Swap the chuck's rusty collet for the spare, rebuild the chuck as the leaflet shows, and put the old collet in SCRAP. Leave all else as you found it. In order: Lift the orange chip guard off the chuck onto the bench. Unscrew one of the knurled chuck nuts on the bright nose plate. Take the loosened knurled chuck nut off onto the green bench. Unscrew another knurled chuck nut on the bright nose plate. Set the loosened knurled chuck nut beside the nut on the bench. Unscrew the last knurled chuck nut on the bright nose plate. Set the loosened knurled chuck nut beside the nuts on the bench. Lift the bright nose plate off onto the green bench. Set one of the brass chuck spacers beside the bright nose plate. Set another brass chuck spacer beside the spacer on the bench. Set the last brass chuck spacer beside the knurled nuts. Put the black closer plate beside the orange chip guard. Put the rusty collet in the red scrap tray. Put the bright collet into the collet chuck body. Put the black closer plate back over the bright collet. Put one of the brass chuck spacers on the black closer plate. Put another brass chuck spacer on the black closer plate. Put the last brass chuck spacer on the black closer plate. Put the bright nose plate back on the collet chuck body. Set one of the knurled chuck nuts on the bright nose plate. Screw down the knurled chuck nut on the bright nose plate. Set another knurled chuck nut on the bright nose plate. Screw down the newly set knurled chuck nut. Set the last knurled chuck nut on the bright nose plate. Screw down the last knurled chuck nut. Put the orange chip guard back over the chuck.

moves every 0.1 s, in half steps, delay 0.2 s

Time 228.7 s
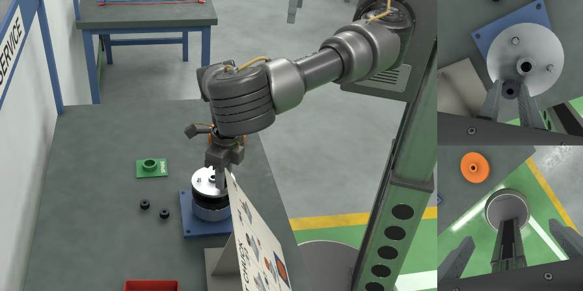C537 R557640587500600500530500595110e549567647 L507707479500600500549500587024e510611425

L498502499500620500500
L498502499500620500500e499496502
L500502500500620500500
L500502500500620500500
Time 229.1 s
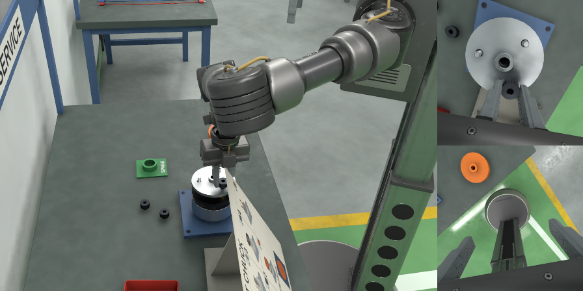C537 R557640587500600500530500595110e549567647 L507707479500600500599500512024e510611425

L500502500500620500500
L500502500500610500515e500500500
L500502500500570500509
L500502500500520500500
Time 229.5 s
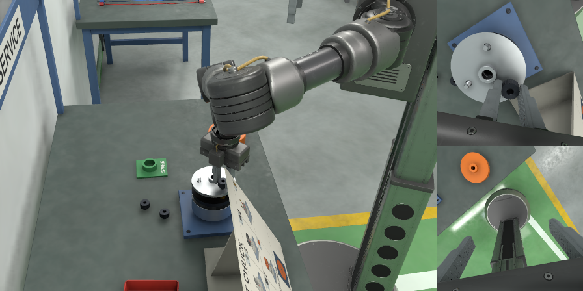C537 R557640587500600500530500595110e548567647 L507707479500600500576500435024e510611425

L499500502500456500500
L500500500500406500500e498498499
L500500500500382500500
L500498500500378500500
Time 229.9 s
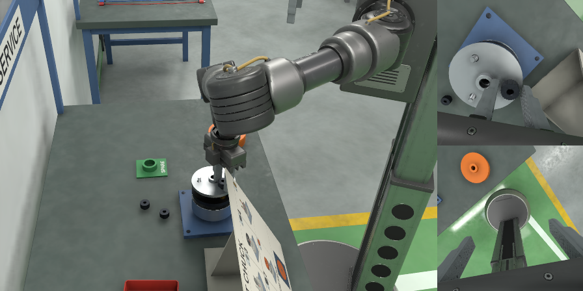C537 R557640587500600500530500595110e549567647 L507707479500600500562500422033e510611425

L500498500500376500500e501502498
L500500500500374500500
L502500501500376500500e499498497
L502500501500376500500
